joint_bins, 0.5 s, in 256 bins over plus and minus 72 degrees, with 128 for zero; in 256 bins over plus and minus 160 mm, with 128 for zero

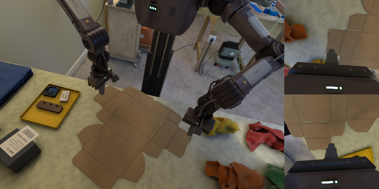R joints 95 37 -121 108 -62 -5 80, 417 -157 124, 0 0 -100, 98 -20 0, 0. L joints 54 56 -67 95 -83 -20 112, 452 290 113, 0 0 -100, -20 -98 0, 0. Torso joints 853. Base. Camera 897 148 741, -66 -15 -74, -34 93 12

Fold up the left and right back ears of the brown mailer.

109 131 138 110 129 120 218 0 149 102 99 95 141 137 122 1 129 128 128 128
